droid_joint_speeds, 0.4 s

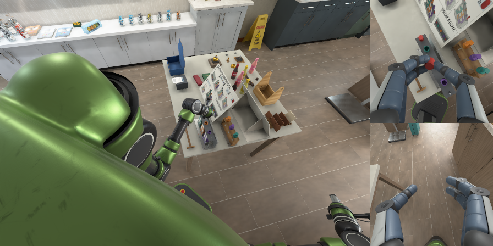R joints 40 -6 114 45 -66 68, 513 -494 307, 59 -49 -65, -64 -77 0, 57, tips 0 -38 146, 12 37 146, -12 36 146. L joints 11 -3 116 34 -77 91, 558 271 288, 49 22 -84, 37 -93 -3, 7, tips 0 12 143, 12 -12 145, -12 -13 145. Torso joints 818. Base. Camera 83 44 1008, 39 33 -86, 65 -76 0

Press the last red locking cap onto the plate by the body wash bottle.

[0.00, 0.00, 0.00, 0.00, 0.00, 0.00, 0.54, 0.000, 0.000, 0.000, 0.000, 0.000, 0.000, 0.000, 0.000, 0.000, -0.29, 0.23, -0.20, -0.11, -0.43, 0.70, 1.00, 0.000, 0.000, 0.000, 0.000, 0.000, 0.000, 0.000, 0.000, 0.000, 0.000, 0.000, 0.000, 0.000]
